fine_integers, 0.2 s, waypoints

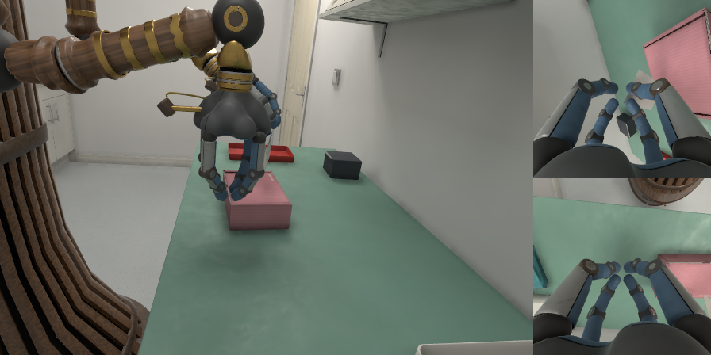R 503 -302 1028, 0 0 -100, 64 77 0, 16, tips 0 -18 179, 18 0 179, 0 18 179, -18 0 179. L 603 -53 1099, 71 -29 -64, -69 -47 -55, 27, tips 0 23 179, 24 0 178, 0 -23 179, -24 0 179. Base. Camera 483 -849 1266, 15 92 -36, 99 -12 9
50279,-30154,102836,-10755,-29510,42,1577,0,-1784,17914,1802,-28,17875,-19,1753,17861,-1826,17,17895,60257,-5291,109925,-22420,15132,-12313,2710,0,2342,17913,2354,13,17845,15,-2327,17869,-2382,39,17879,0,0,0

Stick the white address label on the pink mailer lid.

50275,-30152,102836,-10753,-29506,53,1609,0,-1777,17914,1816,-22,17881,-7,1864,17920,-1793,-39,17920,61533,-7206,109843,-22106,16018,-12592,2760,0,2331,17907,2414,-40,17847,11,-2331,17886,-2382,47,17879,4,-4,0
